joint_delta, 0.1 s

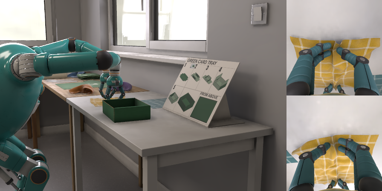R joints 121 50 -79 92 94 -86 -108, 549 -67 17, -1 0 -100, -100 6 1, 19, tips 0 -19 145, 12 18 146, -12 17 146. L joints 135 58 -102 94 -75 73 53, 561 123 15, 0 0 -100, 99 -13 0, 12, tips 0 14 143, 12 -15 145, -12 -15 145. Torso joints 273. Base. Camera 26 -1835 365, 36 92 -17, 93 -37 -1

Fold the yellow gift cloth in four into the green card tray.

R497500498500498502499493t500504500i500497500m500496500 L498499499501497497502496t500498500i500502500m500501500 B500500500
